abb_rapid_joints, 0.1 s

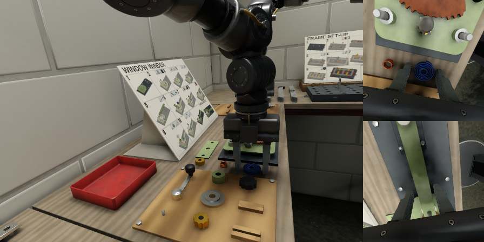R joints 103 9 -116 114 -63 2 -90, 435 -84 920, 0 -1 -100, -98 -21 0, 40. L joints 93 16 -115 126 -69 -12 119, 375 130 872, 0 0 -100, -98 -21 0, 49. Torso joints 756. Base. Camera 236 549 1126, 59 -75 -29, -80 -59 -11
T_ROB_R: MoveAbsJ [102.6,9.1,-116.3,113.7,-63.2,2.2,-89.8], vmax, fine, tool0;
T_ROB_R: g_MoveTo 40.2;
T_ROB_L: MoveAbsJ [92.8,15.8,-114.9,126.0,-68.6,-11.6,119.2], vmax, fine, tool0;
T_ROB_L: g_MoveTo 48.9;
Set_torso [755.7];
Set_base [0.0,0.0,0.0];

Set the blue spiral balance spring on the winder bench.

T_ROB_R: MoveAbsJ [102.3,9.0,-116.4,113.5,-63.2,2.0,-89.9], vmax, fine, tool0;
